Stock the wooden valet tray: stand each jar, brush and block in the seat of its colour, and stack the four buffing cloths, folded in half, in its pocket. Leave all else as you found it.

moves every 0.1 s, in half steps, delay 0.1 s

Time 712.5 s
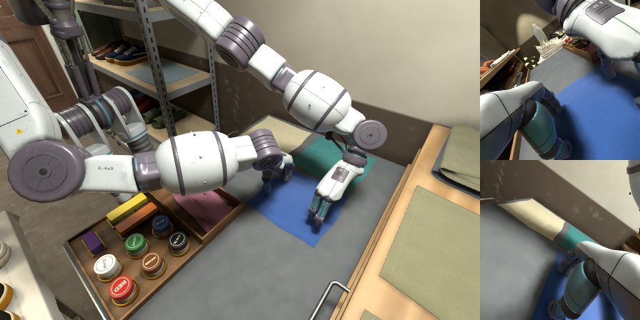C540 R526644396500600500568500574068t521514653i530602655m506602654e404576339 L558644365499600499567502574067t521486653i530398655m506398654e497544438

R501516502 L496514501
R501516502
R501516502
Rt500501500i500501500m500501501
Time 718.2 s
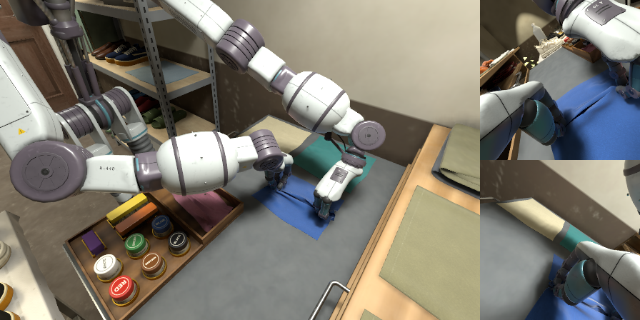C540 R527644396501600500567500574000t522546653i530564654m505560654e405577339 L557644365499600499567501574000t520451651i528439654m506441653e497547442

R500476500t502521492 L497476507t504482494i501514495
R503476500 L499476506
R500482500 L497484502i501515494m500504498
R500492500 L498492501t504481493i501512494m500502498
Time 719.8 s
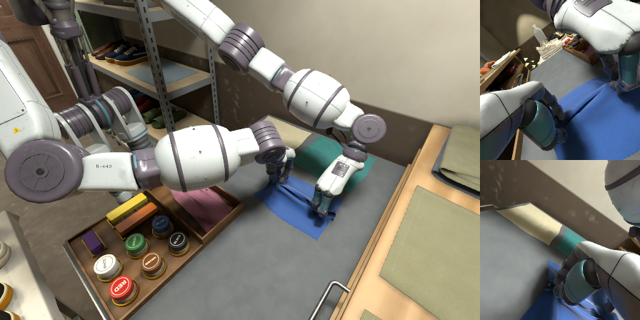C540 R527638396500600501567499574000t522546653i529563654m505559654e405575338 L558642367499600499567502574018t521462653i531423655m506423655e498549448

L500504500
hold
Lt500499501i500501500
hold
L500502500
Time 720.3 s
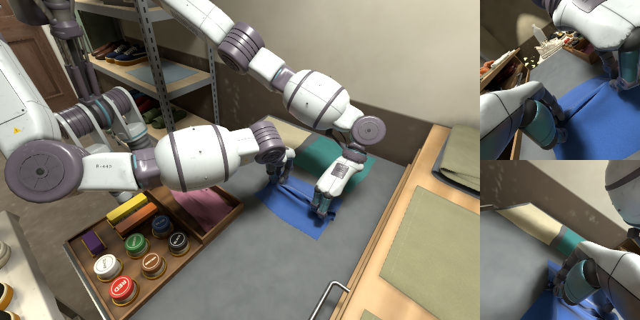C540 R527638396500600501567499574000t522546653i529563654m505559654e405575338 L558643367499600499567501574018t521461653i530423655m506423655e498549446

hold
hold
hold
L500504500
L498510501
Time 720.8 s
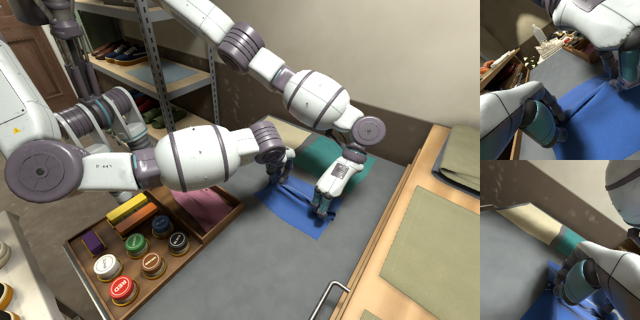C540 R527638396500600501567499574000t522546653i529563654m505559654e405575338 L558643367499600499567501574017t521460654i530424655m506423655e498549446

L498514501
L500516500
L500512497
L499510498
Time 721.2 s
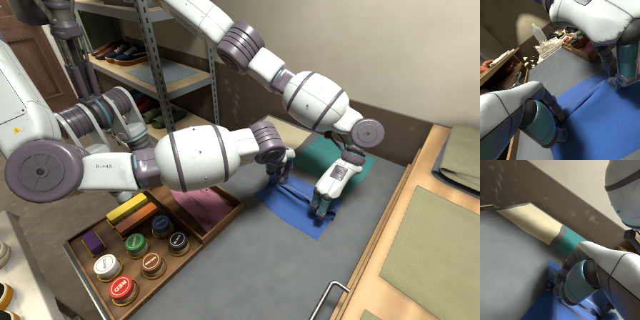C540 R527638396500600501567499574000t522546653i529563654m505559654e405575338 L558645367499600499567502574017t521460654i530424655m506423655e497547443

hold
L498508501
L498508501500500500500t499499499
hold
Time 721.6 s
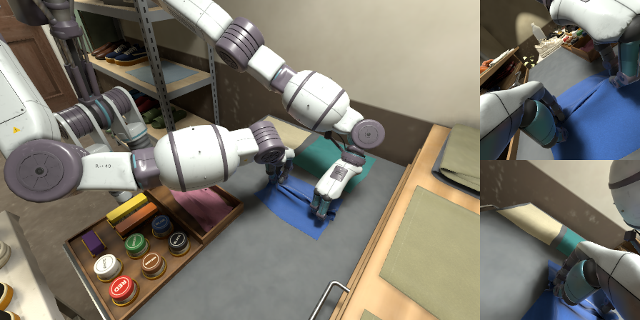C540 R527638396500600501567499574000t522546653i529563654m505559654e405575338 L558645367499600499567501574017t522461654i530424655m506423655e497545440

hold
hold
Lt499502500i500497500m500498500
L498506501t499506500i499492500m500493500
Lt499511500i499487500m500488499
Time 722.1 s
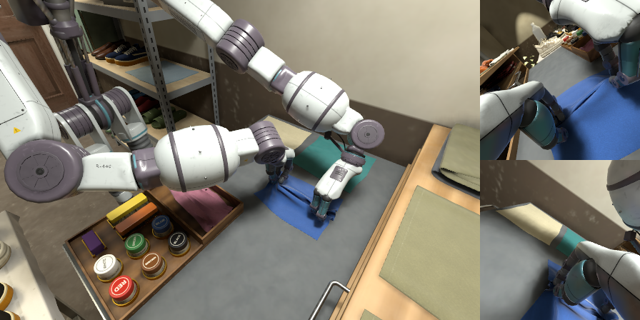C540 R527638396500600501567499574000t522546653i529563654m505559654e405575338 L558645367499600499567501574017t522461653i530424654m506423655e497546442

L498504501t499516500i499484500m500488500
Lt499521500i500481500m500488500
L501504502t499522499i500481499m500490500
Lt500522499i500481499m500489500
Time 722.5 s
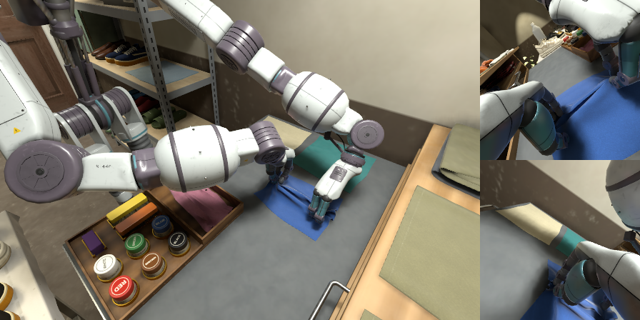C540 R527638396500600501567499574000t522546653i529563654m505559654e405575338 L558645367499600499567501574045t521474652i529408654m506410654e497547442

L500506503t500518499i501486499m500491500
Lm500493501
L498506501t501494501i501506501m500502500
Lt501479501i500515501m500507500
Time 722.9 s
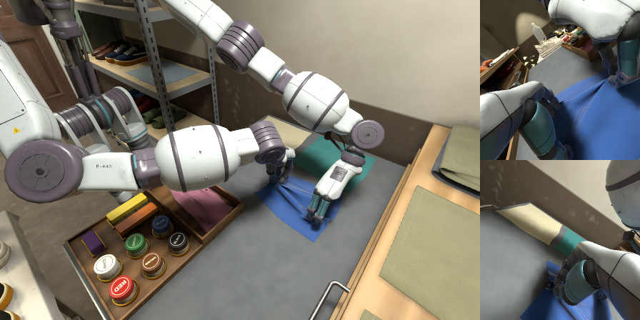C540 R527638396500600501567499574000t522546653i529563654m505559654e405575338 L558646367499600499567501574079t521495651i529391653m506400654e497547442

Lt502469499i500521500m500510499
Lt501469498i500517499m500509499
Li500512499m500507499
Lt501489499m500507500
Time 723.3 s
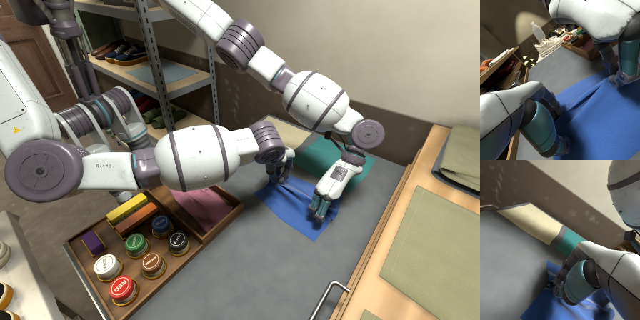C540 R527638396500600501567499574000t522546653i529563654m505559654e405575338 L558646367500600499567500574044t522473652i530410654m506409653e497546441

Lt500499500m500506500
L500504503t499503501m500505501
Lt499505502i500502501m500503501
L501506504i500501501m500502501
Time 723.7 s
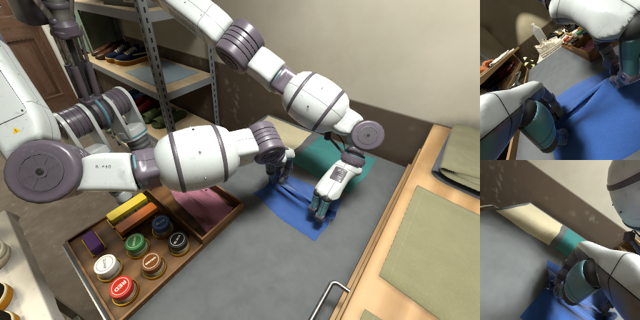C540 R527638395500600501568499574000t522546653i529563654m505559654e405575338 L558646367499600499567501574028t522463651i530414653m506417653e497546441

L501506504t499505501m500502500
Li500502500m500503500
hold
Li500501500
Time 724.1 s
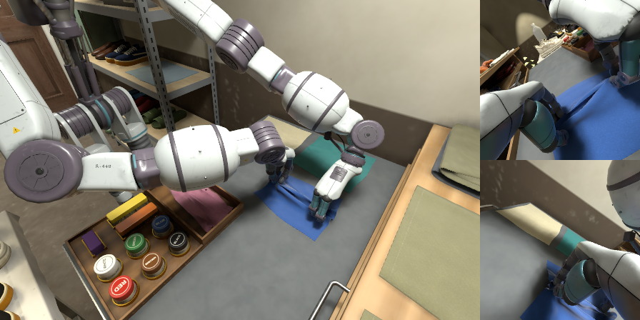C540 R527638396500600501567499574000t522546653i529563654m505559654e405575338 L558645367499600499567502574028t522466652i530415654m506420654e497546441

Lt500503501
L501508504t500497500i500505500m500502500
Lt501488498i500510498m500505499
L501510504t502479494i500517495m500508497
Lt502479494i500518495m500508497
Lm500506498
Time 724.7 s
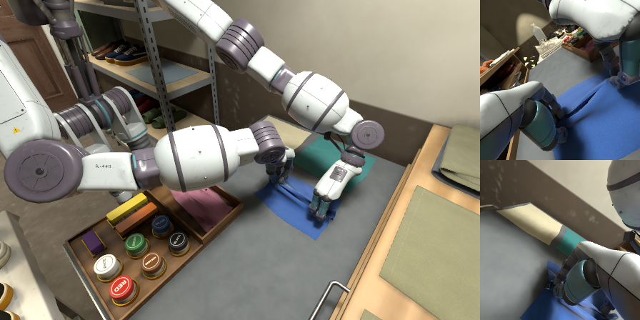C540 R527638396500600501567499574000t522546653i529563654m505559654e405575338 L557646367499600498567502574012t523456650i530421653m506425653e497546440

L501506502t500495499i500507499m500504500
L500508503t500498500i500506499
Lt499501501i500504500m500501501
Lt499503502i500502500
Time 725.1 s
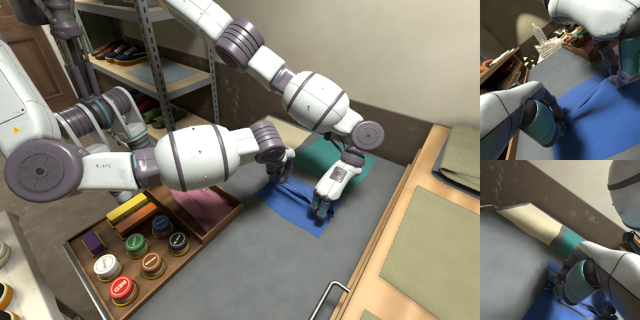C540 R527638396501600501567499574000t522546653i529563654m505559654e405575338 L558646367499600499567502574000t523448648i530428652m506431652e497545439

L501510504t499505502i500500501m500500501
Lt499506502m500499501
Lt499506502i500499501m500499501
Lt499505502i500498501m500499501
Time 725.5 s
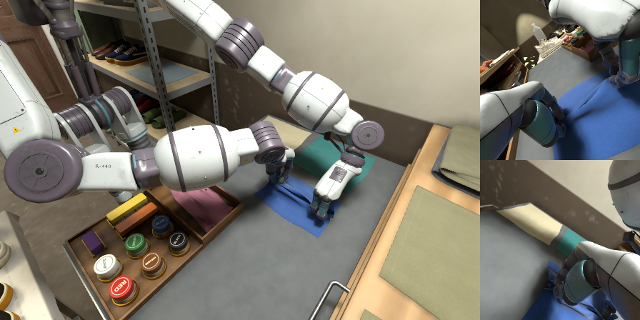C540 R527638396500600501567499574000t522546653i529563654m505559654e405575338 L558646367499600498567502574002t522452651i530429653m506431653e497545439

Lt499506502
hold
Lt500504501i500499501
Lt500497500i500503500m500502500
L501510504t501490497i500508498m500505499
L502508503t501485495i500511497m500506498
Lt501486495i499511496m500506498
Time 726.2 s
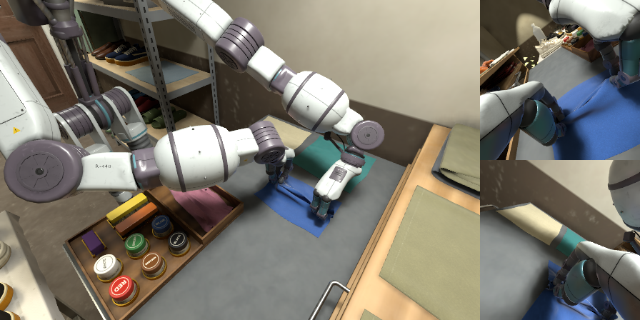C540 R527638396500600501567499574000t522546653i529563654m505559654e405575338 L557646367499600499567502574000t522450651i530430653m506434653e497545440

L501508504i499511496
L501508504i499512496m501505498
Lt502487495
hold
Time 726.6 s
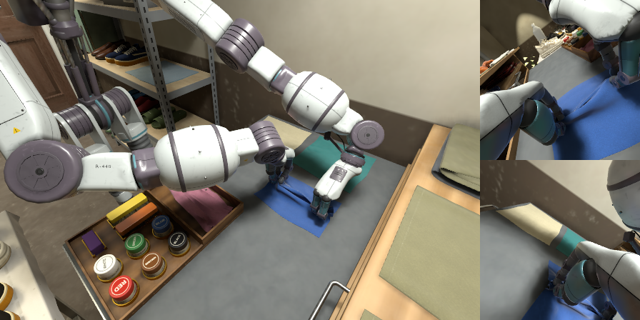C540 R527638396500600501567499574000t522546653i529563654m505559654e405575338 L558646367499600499567502574000t522449651i529430654m506435653e497546441

Li500513495m500505498
hold
L502502499500500500500
L501502502t501486495m500505498
L501504504502500499500
L499500506
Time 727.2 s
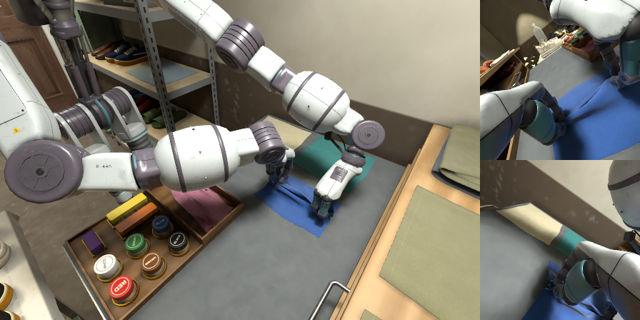C540 R527638396500600501567499574000t522546653i529563654m505559654e405575338 L558645367499600498567502574000t522449651i530431654m506436653e497546440

L499492506m501505498
L501484504
L501476502
L498478501t501485494
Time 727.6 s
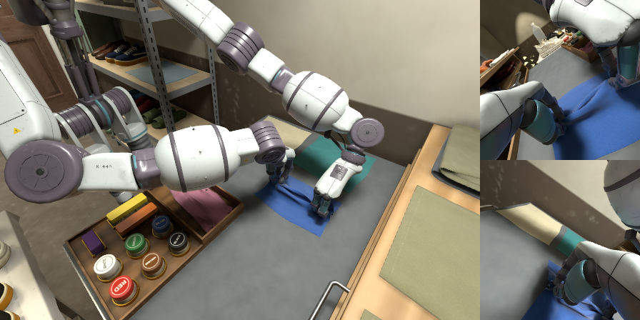C540 R527638396500600501567499574000t522546653i529563654m505559654e405575337 L558644367500600499567501574000t522449651i530431654m506436653e497549446

L497482502
L498486501
L501490502500500500500
L500496500
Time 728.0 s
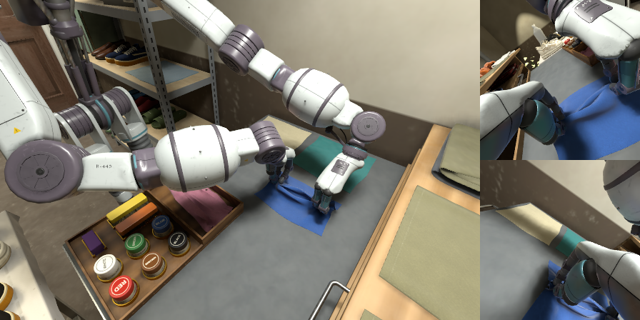C540 R527638396500600501567499574000t522546653i529563654m505559654e405575338 L558640368500600500567501574000t522449651i530431654m506436653e498551451

hold
hold
hold
hold
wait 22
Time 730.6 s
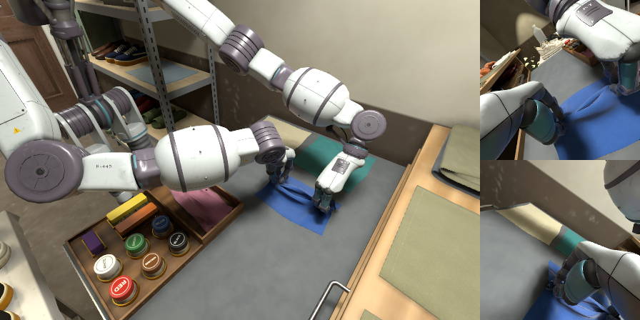C540 R527638396500600501567499574000t522546653i529563654m505559654e405575338 L558639368500600500567501574000t522449651i530431654m506436653e498551451

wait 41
R498494501 L498494501
R497488502 L495488503
R493476505501500502500 L492476506499500498500
R490466507 L487468506
R485456510501500502500 L484456509498500497500
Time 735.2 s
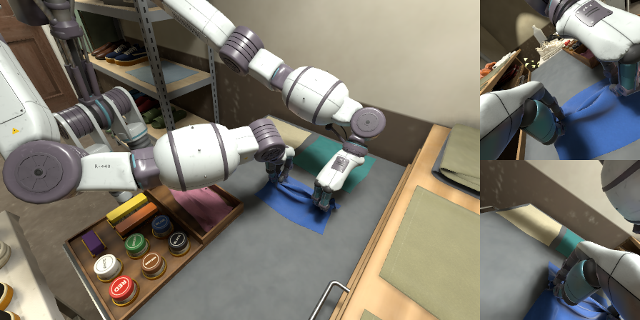C540 R526636396500600501567499574000t522546653i529563654m505559654e405575337 L557637368500600500567500574000t522449651i530431654m506436653e498553455

R480452514502500503500 L478452510496500498500
R473454517 L470456516496500498500
R469458519502500503500 L465460520
R463466521 L462464522496500498500
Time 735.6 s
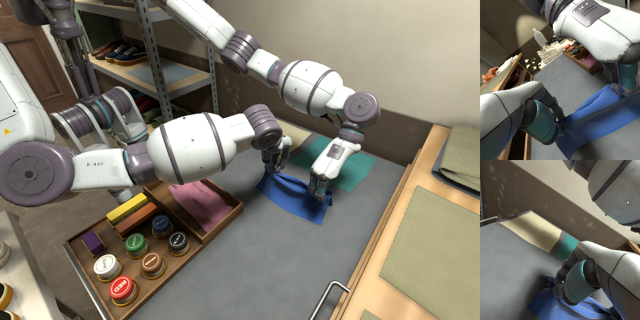C540 R523627399499600503568499574000t522546653i529563654m505559654e403574334 L553628370503600498567500574000t522449651i530431654m506436653e498559468

R460470523502500503500 L459468521e495518567
R456472524 L456472524499500498500e493516563
R456474524501498504500 L454474525499500498500
R456476524501498504500 L452478526497500500500
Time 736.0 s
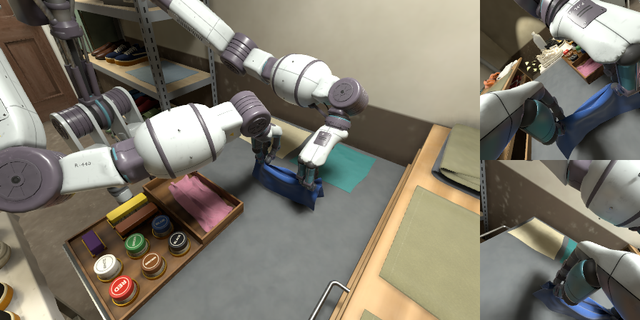C540 R514620403497600504568499574000t522546653i529563654m505559654e399575332 L544621375505600497567499574000t522449651i530431654m506436653e497563481

R454482525502500503500 L451482524497500500500
R451486524502500503500 L451486524497500500500
R451488524502500503500 L451486524497500500500
R450490526 L451488524499500498500
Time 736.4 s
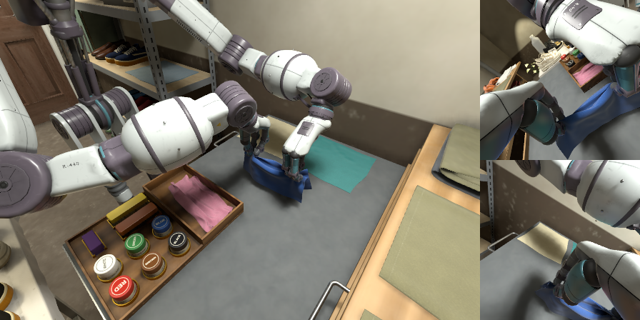C540 R505616408496600504567500574000t522546653i529563654m505559654e394576330 L534617380507600495567499574000t522449651i530431654m506436653e493567492

R450492526502500503500 L448494524499502498500
R448496524 L447498525497502500500
R447500522 L447500525497500500500
R447500522502500503500 L448500524497500500500
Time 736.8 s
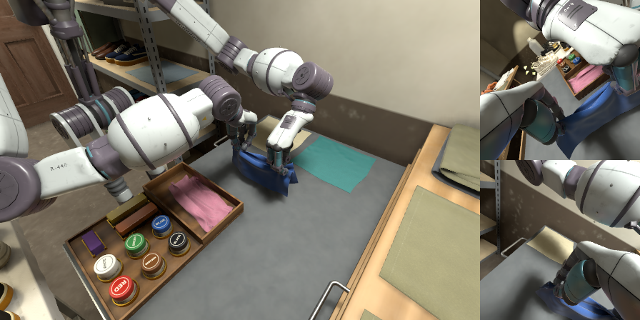C540 R495614413494600506567500574000t522546653i529563654m505559654e388578329 L524615385509599494567499574000t522449651i530431654m506436653e489570502

R448500524 L447500522499500498500
R450500523 L448500524499500498500
R447502522501500502500 L447500522497500500500
R447502522502500503500 L447500522496500498500
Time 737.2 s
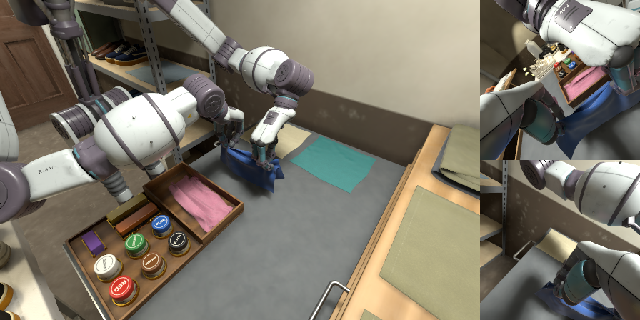C540 R484614418493600506567500574000t522546653i529563654m505559654e381580328 L514615389510599492567499574000t522449651i530431654m506436653e485572511

R446500521 L444502522
R445502519 L444504517
R446504513501500502500 L446504513
R450506506 L450506506500502500500
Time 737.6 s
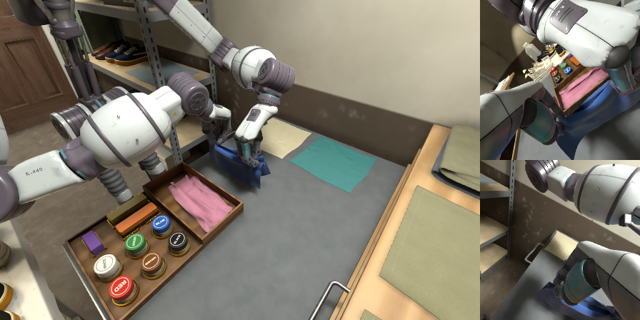C540 R473614422492599507568500574000t522546653i529563654m505559654e374582328 L503615394512599491567499574000t522449651i530431654m506436653e480574519

R457504498 L458506500
R471504496 L468506496
R482504498501498502500 L481502497
L493500497
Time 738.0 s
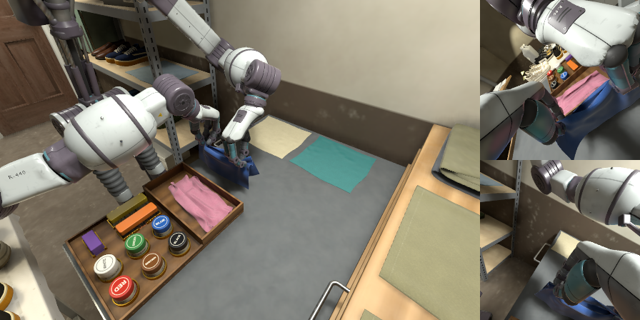C540 R465615422492599508568500574000t522546653i529563654m505559654e367582326 L494616394512599491567499574000t522449651i530431654m506436653e477575522

hold
hold
L500500500
hold
